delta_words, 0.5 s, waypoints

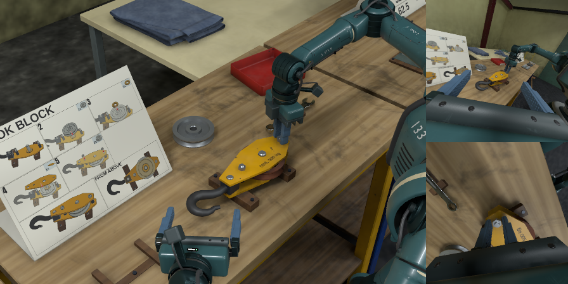R 177 909 1143, -1 100 1, 44 1 -90, 22. L -19 735 693, 13 7 99, 99 -7 -12, 110. Base. Camera 996, 0 63 78, 100 0 0

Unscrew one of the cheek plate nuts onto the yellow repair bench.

R right 0 cw 18 tipleft 1 open 6 L right 0 B500500500
